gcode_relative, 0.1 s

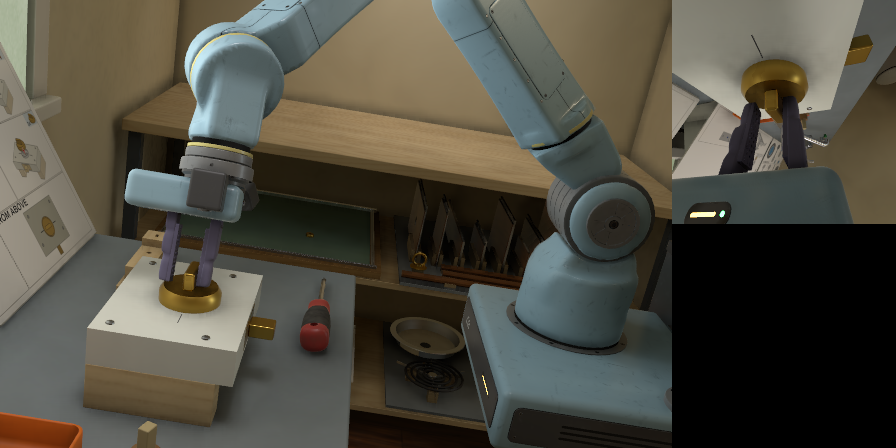R 527 322 110, 1 37 -93, -100 0 -1, 24. Camera 413 990 411, -1 -95 -33, -99 -4 16

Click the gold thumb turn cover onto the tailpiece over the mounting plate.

G91 G1 X-0.1 Y0.1 Z0.0
